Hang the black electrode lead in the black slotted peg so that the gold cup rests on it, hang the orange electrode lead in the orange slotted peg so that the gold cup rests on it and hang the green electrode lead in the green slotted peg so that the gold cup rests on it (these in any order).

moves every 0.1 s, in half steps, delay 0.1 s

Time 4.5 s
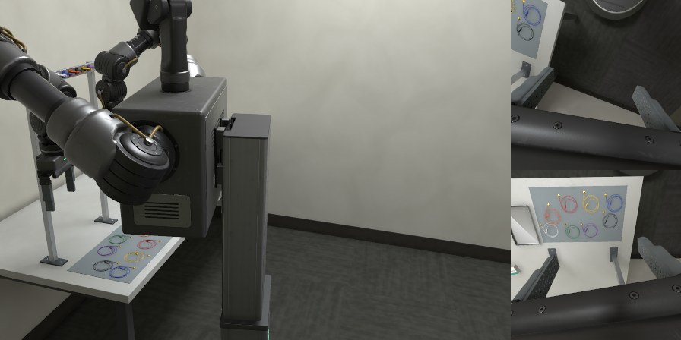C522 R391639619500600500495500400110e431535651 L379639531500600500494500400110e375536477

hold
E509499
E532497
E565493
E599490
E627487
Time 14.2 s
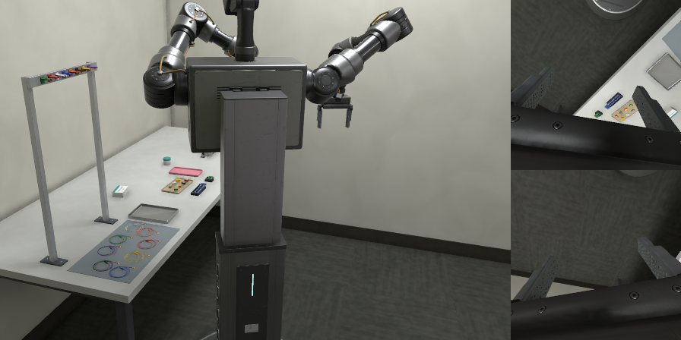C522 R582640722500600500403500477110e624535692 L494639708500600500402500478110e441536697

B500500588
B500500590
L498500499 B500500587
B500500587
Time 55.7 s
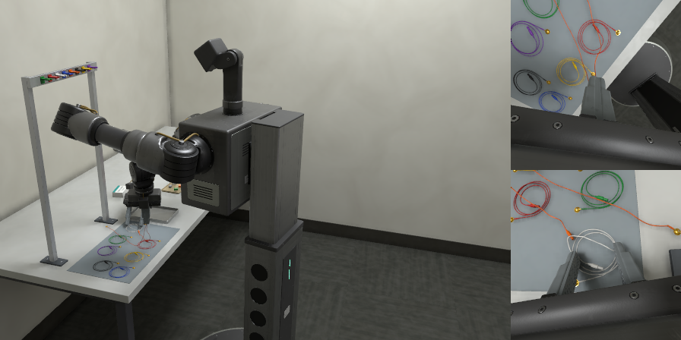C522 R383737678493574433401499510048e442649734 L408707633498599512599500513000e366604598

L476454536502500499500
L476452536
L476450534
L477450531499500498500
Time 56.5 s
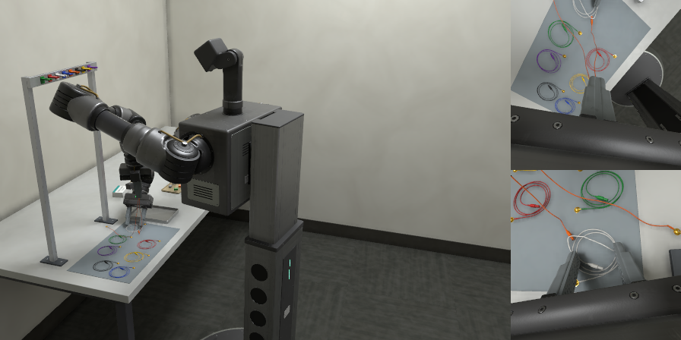C522 R383737678493574433401499510048e442648734 L399686646500599512599498513000e369586592

L505442496501500496500e512454475
L520448485499500496500
L537458485499500496500
L550472491499500496500
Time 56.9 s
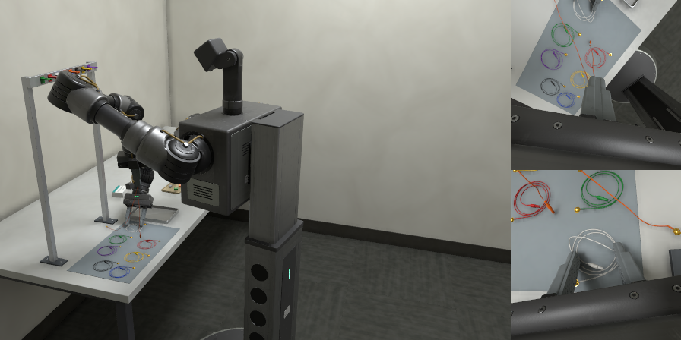C522 R383737678493574433401499510048e442648734 L400676645503599513599496513000e371580589

L558486503501500496500
L561494517501500496500
L559498528501500496500
L556500534499500496500
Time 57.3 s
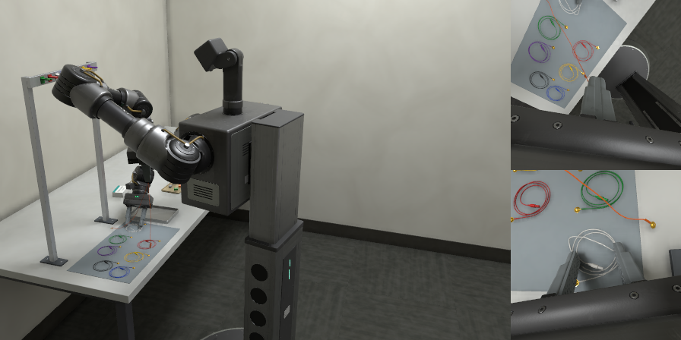C522 R383737678493574433401499510048e442648734 L412672646505599513599493513000e375576595

L553500537499500496500
L554500539501500496500
L553500537501500496500e529498547
L555500532501500496500
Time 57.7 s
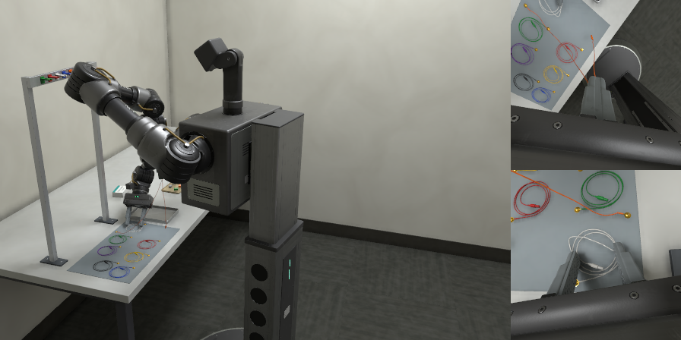C522 R383737678493574433401499510048e442648734 L422672652507599512599491513000e379576603

L558500527499500496500
L559502518501500496500
L561504504501500496500
L557504487501500496500
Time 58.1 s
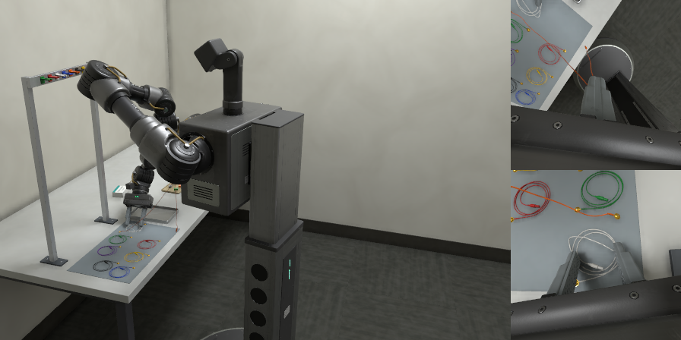C522 R383737678493574433401499510048e442649734 L434673658510599512598488513000e386577613

L541504467
L521506450
L500506445499500498500
L487506450
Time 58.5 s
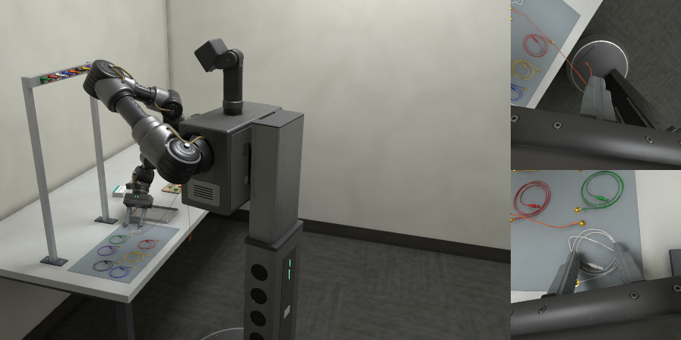C522 R383737678493574433401499510048e442649734 L441673652512599512598487513000e387576614

L485504463499500498500
L490502476e489496481
hold
L497500497
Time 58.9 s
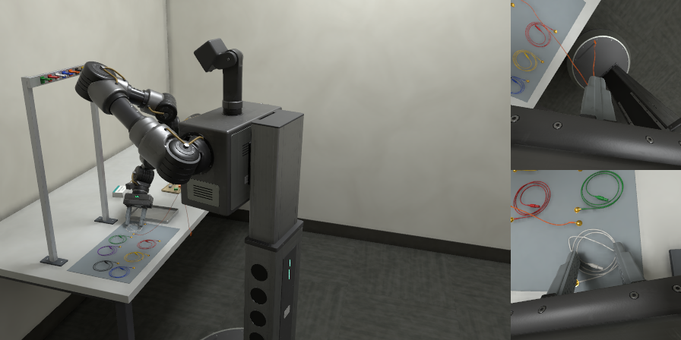C522 R383737678493574433401499510048e442649734 L439674644513598512598486513000e383577609

hold
hold
hold
hold
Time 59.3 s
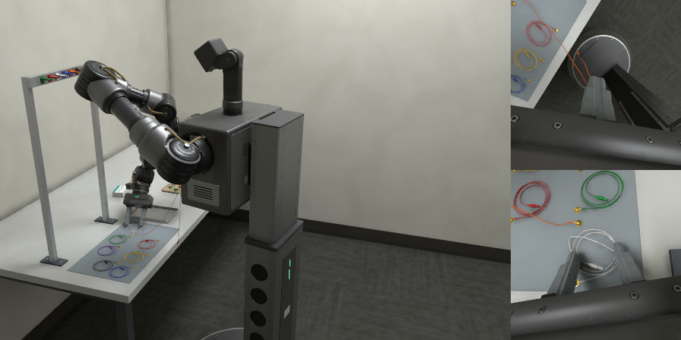C522 R383737678493574433401499510048e442649734 L439674644513598512598486513000e383576609

hold
hold
hold
hold
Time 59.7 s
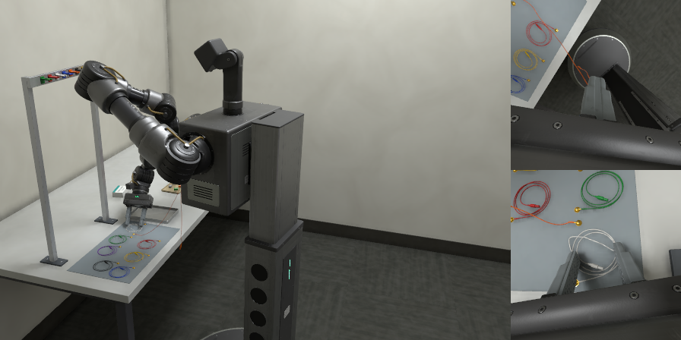C522 R383737678493574433401499510048e442649734 L439674644513598512598486513000e383576609

hold
hold
hold
hold
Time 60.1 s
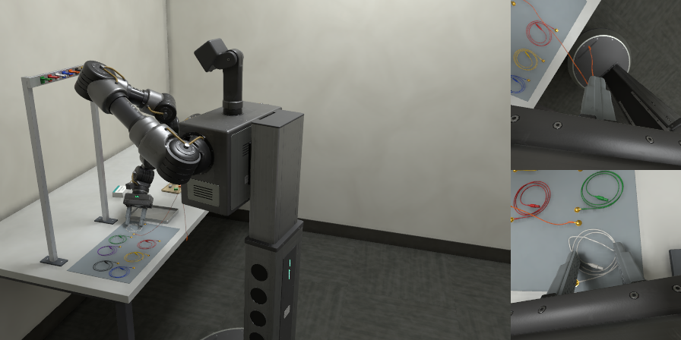C522 R383737678493574433401499510048e442649734 L439674644513598512598486513000e383576609

hold
hold
hold
hold
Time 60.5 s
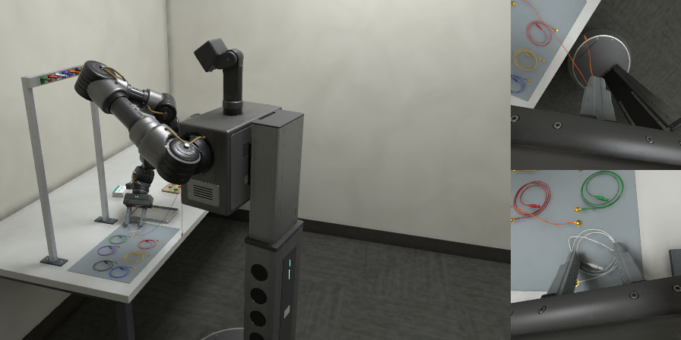C522 R383737678493574433401499510048e442649734 L439674644513598512598486513000e383576609

hold
hold
hold
hold
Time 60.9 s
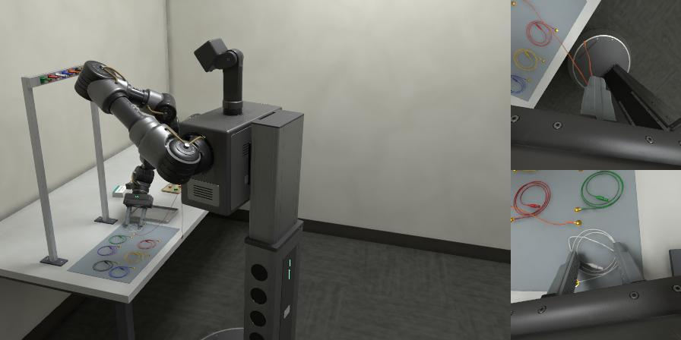C522 R383737678493574433401499510048e442649734 L439674644513598512598486513000e383576609

hold
hold
hold
hold
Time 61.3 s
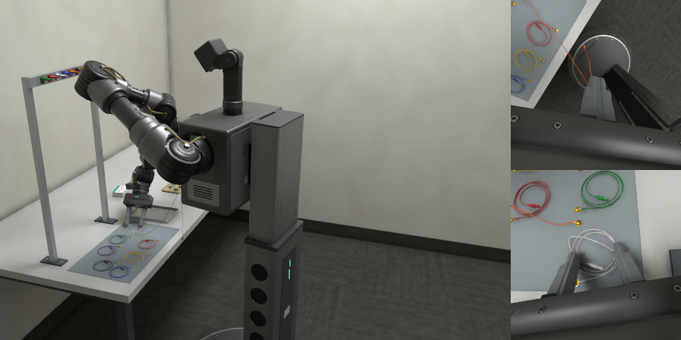C522 R383737678493574433401499510048e442649734 L439674644513598512598486513000e383576609

hold
hold
hold
hold
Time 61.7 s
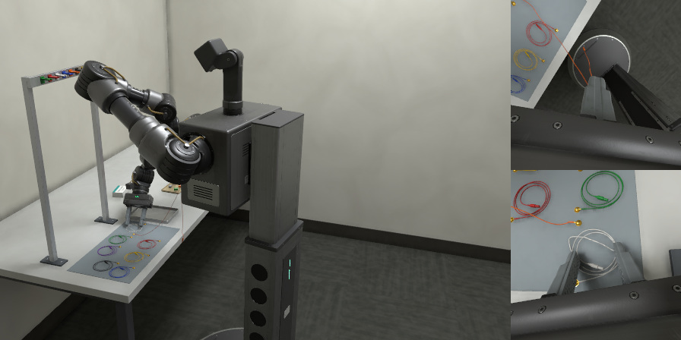C522 R383737678493574433401499510048e442649734 L439674644513598512598486513000e383576609

hold
hold
hold
hold
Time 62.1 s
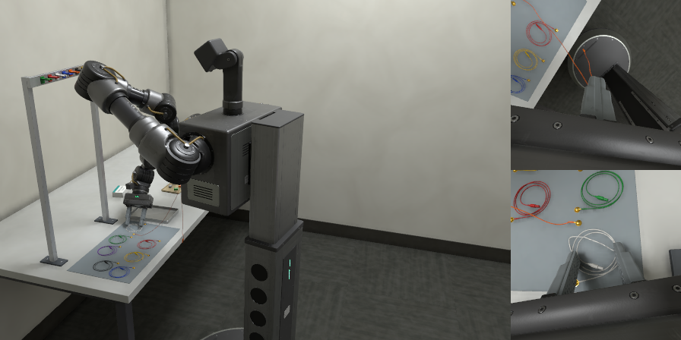C522 R383737678493574433401499510048e442649734 L439674644513598512598486513000e383576609

hold
hold
hold
hold
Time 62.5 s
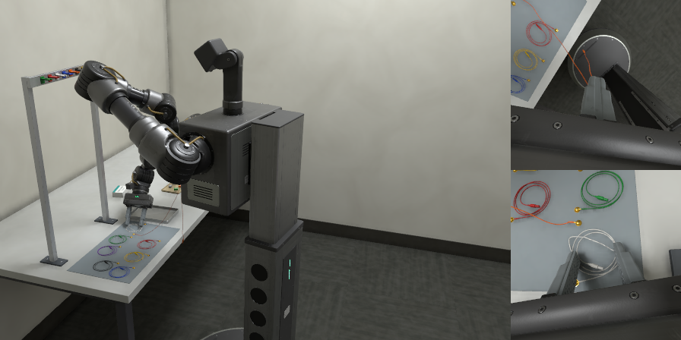C522 R383737678493574433401499510048e442649734 L439674644513598512598486513000e383576609

hold
hold
L501500502
R500496500 L505498502
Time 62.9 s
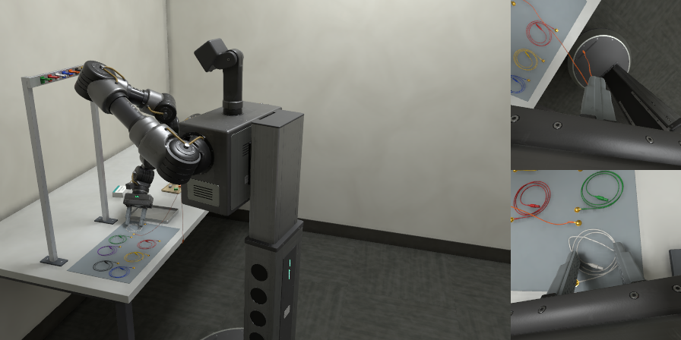C522 R383737678493574433401499510048e442649734 L439674644513598512598486513000e383576609

R502488499502502499500 L510498503
R502478499504514494500 L521494505
R503472497507528489470 L531492504499500498500
R502472495512546481500 L537492498500500494500
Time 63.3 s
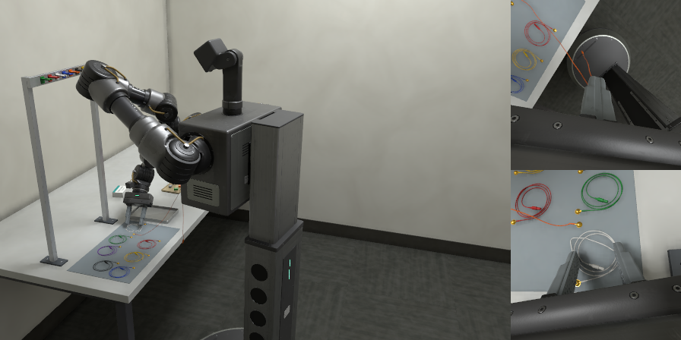C522 R384735678492575434401500513048e443647736 L440674645513598512598486513000e384576610

R504474492514560474500 L531498487501500489500
R502476489517570471500 L512504479500500487500
R506478487519572470500 L492508475
R507478483519572470500 L483510482500500494500
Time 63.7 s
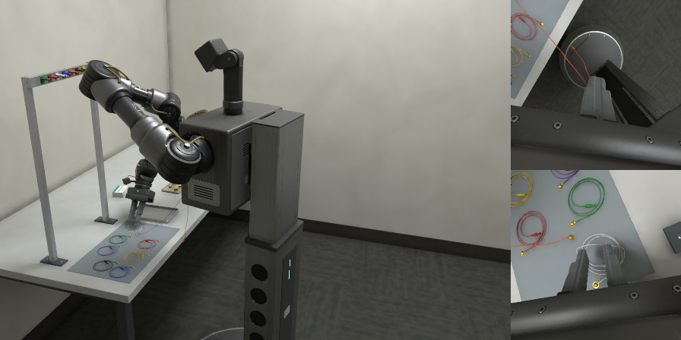C522 R384730677481582447414513549018e447645741 L446673643518598512597480513000e384577611

R509478482519572470500 L487506487
R511482482519572470500
R512484481519572468500
R514488478519572468500 L500502500
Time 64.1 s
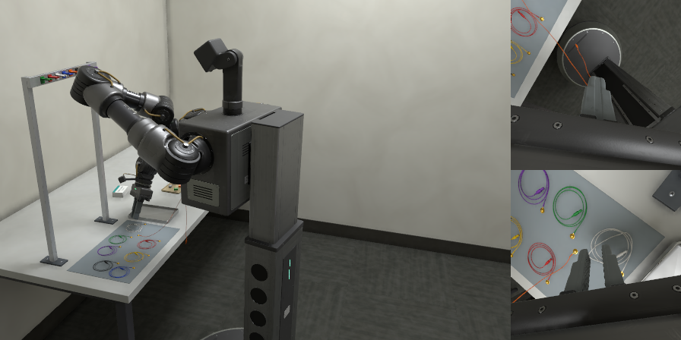C522 R386726673478592468451518586018e442642737 L444674640521597512597477513000e379579607

R513488476519574468500
R512494475519572470500e440470411
R512496475519568470500e443452408
R512500475517556475500e451446413
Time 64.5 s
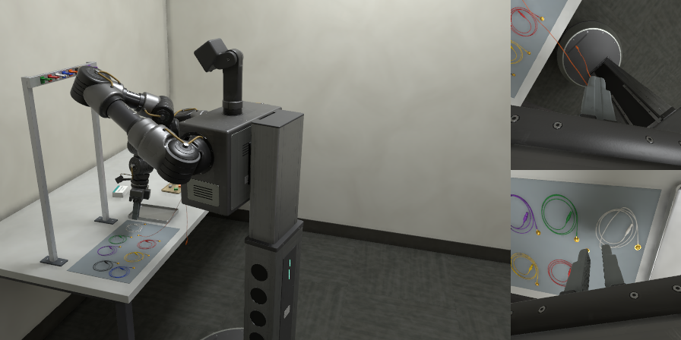C522 R388724669487599489501512599018e432639723 L444675640521597512597477513000e379580607

R512502475512546481500e461458423
R510506480509528489500e478480448
R505504484504514492500
R503504490
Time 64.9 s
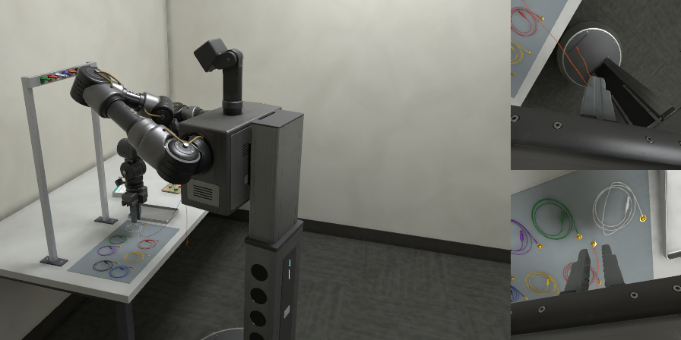C522 R390724664499600500533500594018e424630709 L444675640521597512597477513000e380580607

hold
hold
hold
hold
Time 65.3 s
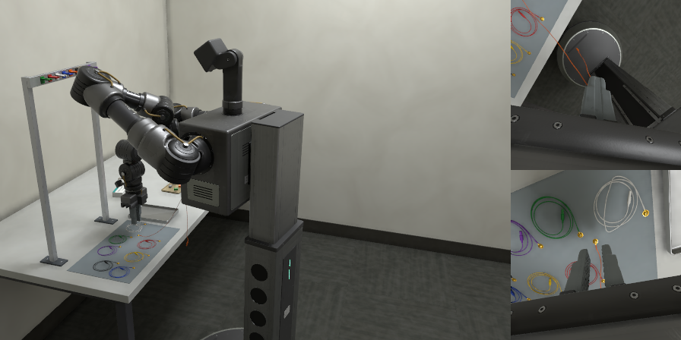C522 R391725663501600500535500594018e423631707 L444675640521597512597477513000e380580607

hold
hold
R500506500500502500497
R501514497
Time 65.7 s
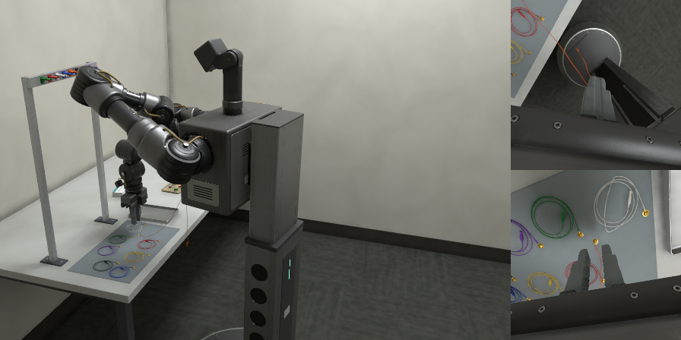C522 R391725663501600500535500594018e423631707 L444675640521597512597477513000e379580607

R501528497500506500500
R501540497501508502500
R501548497499512503500
R501546497499512503500
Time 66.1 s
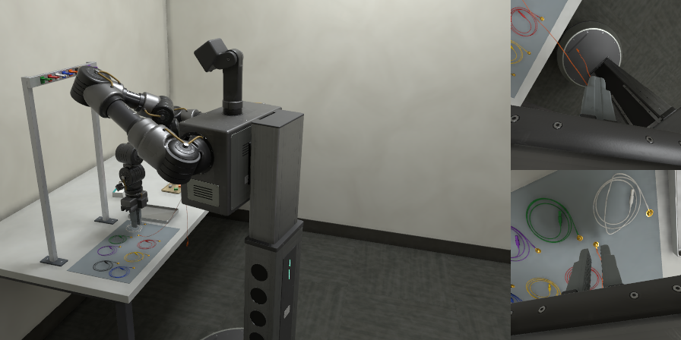C522 R391731663500600500539500592015e424636706 L444675640521597512597477513000e379580607

R502538499500510500500
R501528497500504500500
R500520500
R500514500
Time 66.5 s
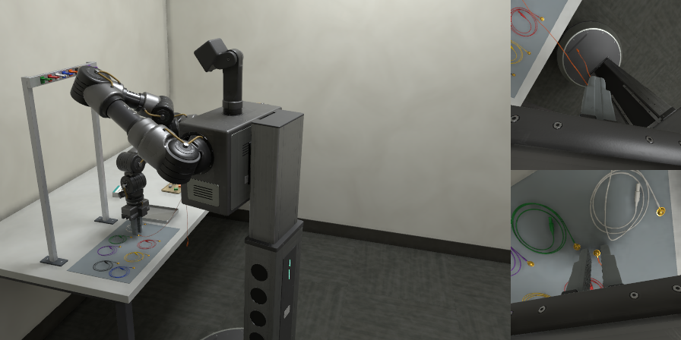C522 R391737662500600500544500590015e424641705 L444675640521597512597478513000e380580607

hold
R500502500
R500502500500500500497
hold
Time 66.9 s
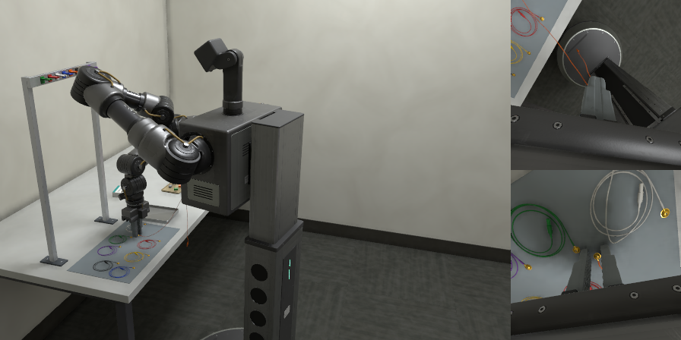C522 R391739662500600500544500590015e424642704 L444675640521597512597478513000e379580607

hold
R500502500500500500497
hold
R500502500500500500497
